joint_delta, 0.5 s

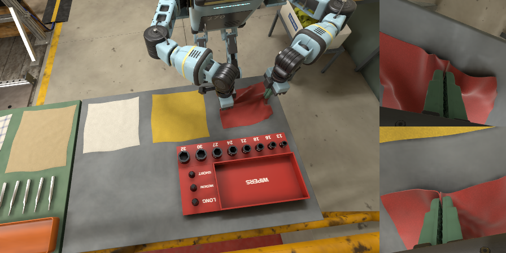R joints 129 21 -92 73 -83 88 -41, 620 -106 38, 0 8 -100, -100 -5 0, 3. L joints 131 24 -94 82 -83 85 -24, 589 97 37, 1 -7 -100, 99 13 0, 2. Torso joints 277. Base. Camera 1029 -267 775, -42 0 -91, 12 99 -6

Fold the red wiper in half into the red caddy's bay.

R518497512488516528473502 L518497513489515524489503
